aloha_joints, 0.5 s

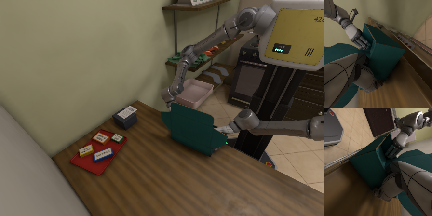R joints 8 56 -29 97 92 -42 -103, 552 -372 887, 55 4 -84, -9 100 -1, 6, tips 17 39 133, 24 61 134, 6 61 134, -11 62 131. L joints 61 14 -114 87 -11 -47 57, 526 -134 886, 59 10 -80, -16 99 1, 5, tips 17 -40 133, 24 -62 135, 6 -62 135, -11 -63 131. Torso joints 931. Base. Camera 1059 24 1599, -56 -54 -63, -65 75 -7
[1.066, 0.250, -1.987, 1.520, -0.198, -0.827, 0.990, 0.05, 0.017, -0.040, 0.133, 0.024, -0.062, 0.135, 0.006, -0.062, 0.135, -0.011, -0.063, 0.131, 0.146, 0.970, -0.504, 1.685, 1.598, -0.739, -1.797, 0.06, 0.017, 0.039, 0.133, 0.024, 0.061, 0.134, 0.006, 0.061, 0.134, -0.011, 0.062, 0.131, 0.931, 0.000, 0.000, 0.000]

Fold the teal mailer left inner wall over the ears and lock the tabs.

[1.090, 0.273, -1.965, 1.532, -0.102, -0.724, 0.990, 0.00, 0.018, -0.051, 0.130, 0.024, -0.057, 0.133, 0.006, -0.059, 0.133, -0.011, -0.061, 0.131, 0.175, 0.976, -0.521, 1.670, 1.605, -0.783, -1.753, 0.00, 0.015, 0.048, 0.130, 0.024, 0.059, 0.133, 0.006, 0.058, 0.133, -0.011, 0.061, 0.130, 0.930, 0.000, 0.000, 0.000]
